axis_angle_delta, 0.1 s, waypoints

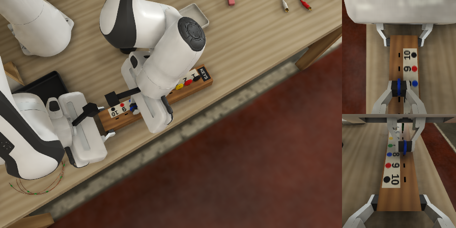R 425 -381 25, 19 80 -57, 97 -23 0, 60. L 456 -291 57, -13 -57 -81, -98 22 0, 4. Camera 691 -333 687, -24 16 -96, 63 77 -3

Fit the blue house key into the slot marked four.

right position: 0.0 0.0 0.0; rotation: -0.41 -0.57 0.71 0.4; gripper: 5.0
left position: 0.0 0.0 2.0; rotation: 0.12 -0.14 -0.98 0.5; gripper: 0.0
